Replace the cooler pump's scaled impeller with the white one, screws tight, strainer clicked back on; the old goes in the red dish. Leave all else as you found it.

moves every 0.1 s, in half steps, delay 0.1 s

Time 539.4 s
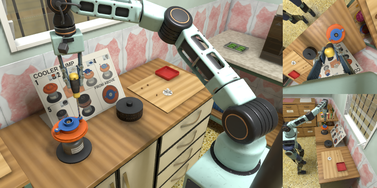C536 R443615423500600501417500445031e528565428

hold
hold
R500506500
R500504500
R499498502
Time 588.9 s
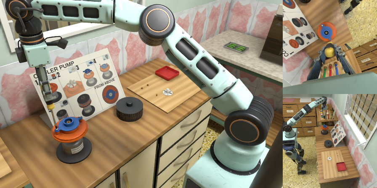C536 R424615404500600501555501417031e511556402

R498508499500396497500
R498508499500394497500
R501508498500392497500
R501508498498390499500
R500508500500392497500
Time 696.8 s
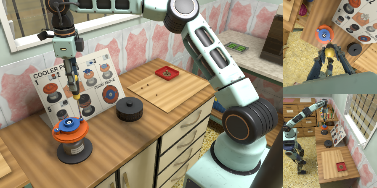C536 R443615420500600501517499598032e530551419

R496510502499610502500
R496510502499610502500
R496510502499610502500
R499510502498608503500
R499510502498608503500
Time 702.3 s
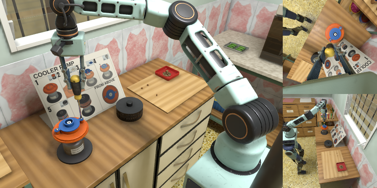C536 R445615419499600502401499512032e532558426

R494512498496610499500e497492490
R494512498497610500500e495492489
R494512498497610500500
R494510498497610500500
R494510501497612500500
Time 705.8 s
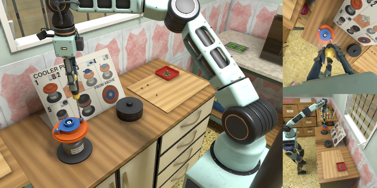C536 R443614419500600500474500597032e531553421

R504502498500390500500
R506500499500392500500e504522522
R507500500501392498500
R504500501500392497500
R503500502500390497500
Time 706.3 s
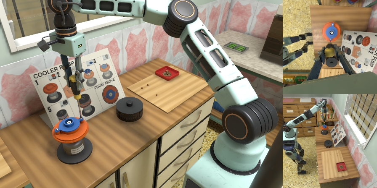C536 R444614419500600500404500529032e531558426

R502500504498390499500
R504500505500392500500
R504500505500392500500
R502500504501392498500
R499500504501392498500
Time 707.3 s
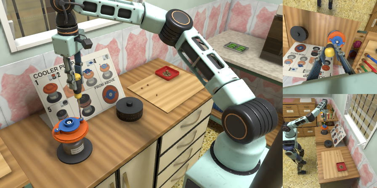C536 R445614421500600500466500406032e530567431

hold
R501508498
R503516500500506500500
R502514497500544500500
R501514496498586499500
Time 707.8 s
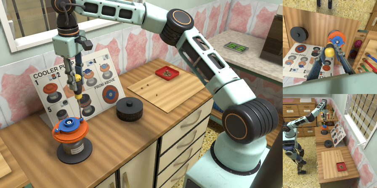C536 R445615421499600501453500412032e531566431

R498512496498604499500
R498512496498608499500
R498512496498608499500
R496512495498610499500
R495512497498610499500
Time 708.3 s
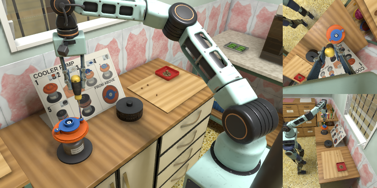C536 R445615419499600501400499491032e532560427

R495512497497610500500
R496510499497610500500e499490492
R496510499497610500500
R494510501497610500500
R494510501498610499500
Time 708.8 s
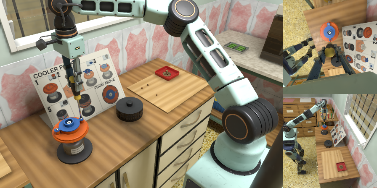C536 R444615419499600501440499580032e532555424

R494510501498610499500
R496510502497610500500
R498510503497608500500
R498510503497610500500
R498510503498612499500
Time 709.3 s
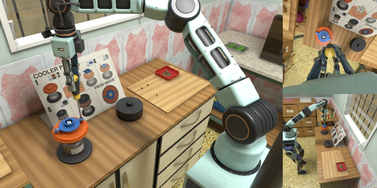C536 R443615420500600500537500593032e531550419

R499510504500610500500
R500510503499608502500
R502510504499610502500
R502510504497610500500
R502510504498610499500
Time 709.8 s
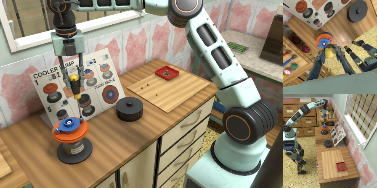C536 R443615421499600500599501517032e531545414

R503508502500610500500
R503508502500600500500
R502506501500566500500e500494493
hold
hold
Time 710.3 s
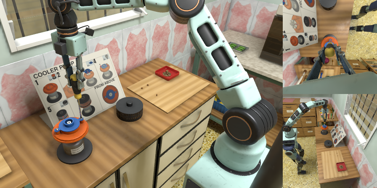C536 R444616422500600500587500451032e531543410

hold
R499500502
R499492502500494500500
R497492500501456498500
R497496498501414498500
R495500497500396500500
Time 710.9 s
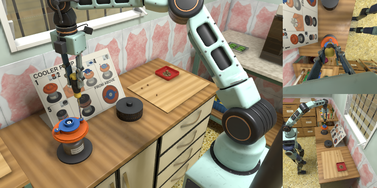C536 R444615422500600500596500472032e531544412

R495500497500392500500
R498500496500394500500
R496500495500394500500
R497500493501392498500
R499500494501392498500
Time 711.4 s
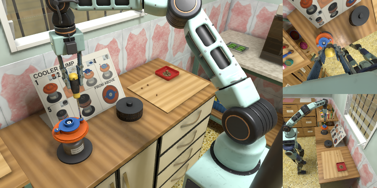C536 R443615421500600500575500566032e531548416

R501500496500392497500
R502500497498392499500
R502502494500390500500
R503500495500392500500e501522523
R505500496501392498500
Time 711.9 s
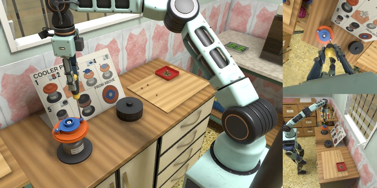C536 R443615419500600500483500599032e531553421

R504500498500390497500
R504500498500390497500
R506500499498392499500
R506500502500392500500
R504500501500390500500
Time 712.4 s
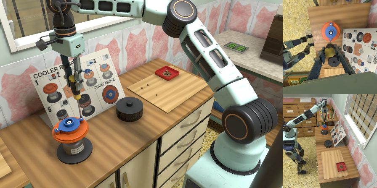C536 R444614419500600500407500538032e531558426

R504500501500392497500
R503500502500392497500
R502500504500392500500
R503500507500392500500
R501500506501392498500e493528513
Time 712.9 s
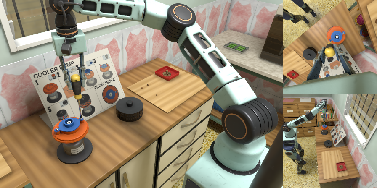C536 R445614420500600500419500441032e531563429

R499500504501398498500
R499500502501436498500
R500500500500478500500
R500500500500496500500
R500500500
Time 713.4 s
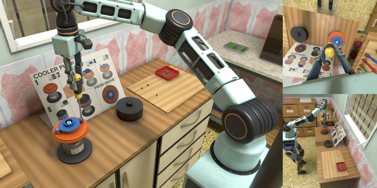C536 R445614421500600500466500406032e530567431

R500500500
R498508499
R498514499500506500500
R500512497500540500500
R498514496499576502500
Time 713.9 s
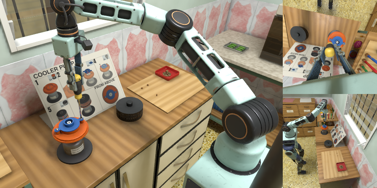C536 R445615421500600501461501408032e530566431

R498512496497594500500
R498512496497596500500
R496512495497596500500
R496512495499598502500
R495512497497596500500
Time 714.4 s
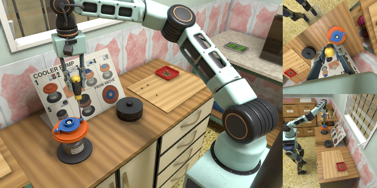C536 R445615420500600501405500470032e531561428

R494512498497598500500
R494512498497596500500
R494512498499598502500e497492493
R493512500499598502500
R494510501497596500500
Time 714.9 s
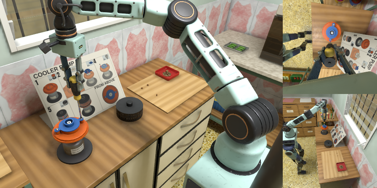C536 R444615419500600501417499556032e531557425

R495510504497598500500
R496508502499594502500
R497508500500558500500
R497508500500524500500
hold
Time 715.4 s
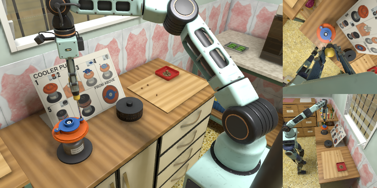C536 R443615419500600501472500596032e530554422

R499508502
R499506502
R499496502500498500500
R499482502500494500500
R500468500500502500500
R503464500504514498500
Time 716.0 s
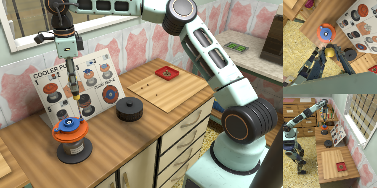C536 R443613420500600500471500596032e530553421

R503482502509534494500
R505498503514554490500
R508506506519572491500
R515508510525582493500
R527512521529586494500
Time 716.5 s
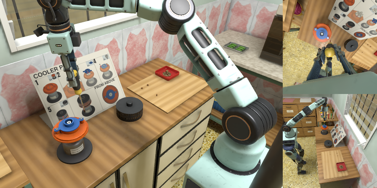C536 R444611421509599510516489598032e525550413

R544518531531584495500
R564526548528572498500
R580530560524558500500
R585532563519546501500e556474521
R585534563516538502500e555478520
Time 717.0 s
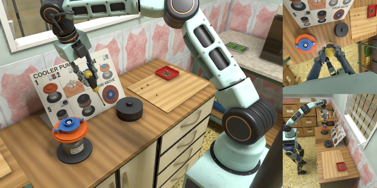C536 R460618433523594524572467561032e533544414

R585534563516534502500e552478513
R587532564519534501500
R586532562519534501500
R586534562518534503500
R583532562519532504500
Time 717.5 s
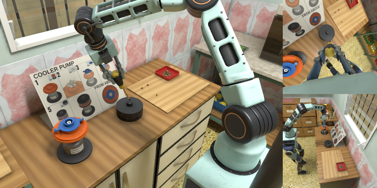C536 R483627450530590531588461528032e546538415

R587532564519532504500
R585532563519532504500e534494507
R587532564521532505500
R585532563521532505500
R586532562523532506500
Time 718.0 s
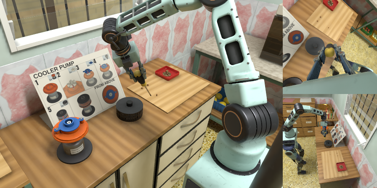C536 R506636468536585537593463493032e555536416

R585532563523530506500
R587532564523530506500
R583532562523530506500e520508517
R586534562524530507500e519512521
R588534563526528509500e519512521
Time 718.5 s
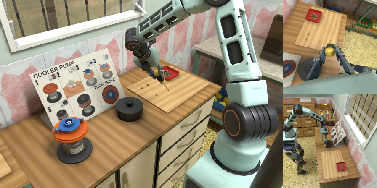C536 R529645485543579543588474460032e560537420

R585532563526528509500
R582532561526526509500
R582532561526526509500
R570530553521522508500
R551530539515516506500
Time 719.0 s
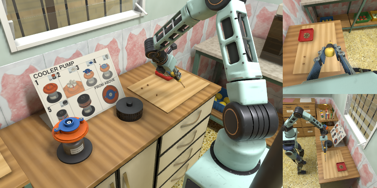C536 R551655503548573549575494435032e564542427

R531536522510510503500
R511542508506502502505
R492544494500500503500
R483546483495500504500e499522519
R477550477494500505500
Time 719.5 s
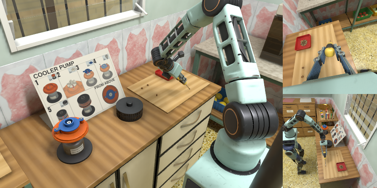C536 R556665506549571550571500430032e563549432

R477554474491500509500
R477558477490500510500
R481558482490498510500
R484560484491498509500
R489556487491500509500
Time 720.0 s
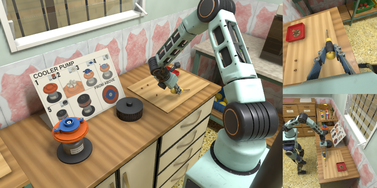C536 R550680500544578545572500430031e561556437

R493544493
R497530498497500505500
R497518498
hold
R500500500500500500500
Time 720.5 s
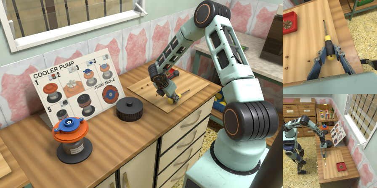C536 R549689498541581542571500430032e561560440

hold
R500500500500500500528
hold
hold
hold
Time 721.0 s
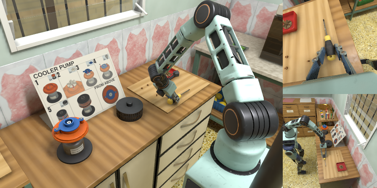C536 R549689498541581542571500430053e561560440

hold
hold
R498496499
R493480493
R484460484500498500500
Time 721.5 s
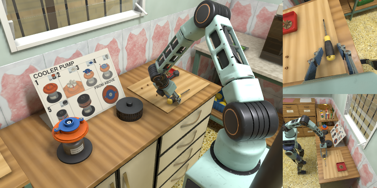C536 R548688498541581542571500430060e561558439

R471440475499494502500e507456470
R461432465496490502505e510446463
R453442459493474503500e515446459
R443456457491458506500
R440472457490446507500
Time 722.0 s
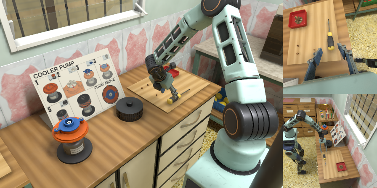C536 R537673488530584546584500446065e564545429

R440482457491440509500
R437486457497438508500
R437486457500440507500
R440486457504440505500e519476474
R441486458509440504500e523482482
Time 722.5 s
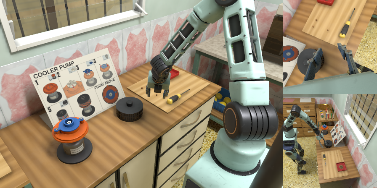C536 R521668476496585552600505500065e569535419

R440486457514440505500e525492493
R438486456518440506500
R443486459521446505500
R448488463522450503500
R457490471520462502500
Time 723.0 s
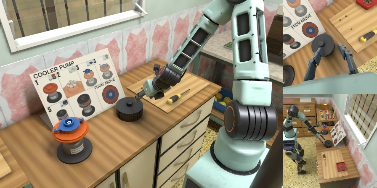C536 R505664465465575556586503550065e575536421

R470492481513474502500
R484496491506486502500
hold
R500500500
hold
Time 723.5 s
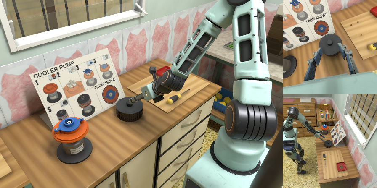C536 R501663462457571556580500561065e577537423

R499502502
R491514513
R481526526
R472538536
R467542543
R470540538
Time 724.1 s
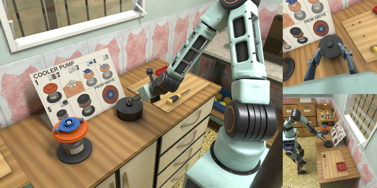C536 R497669468457571556580501560065e573546431

R476534530
R484528523
R488522516
R494512508
hold
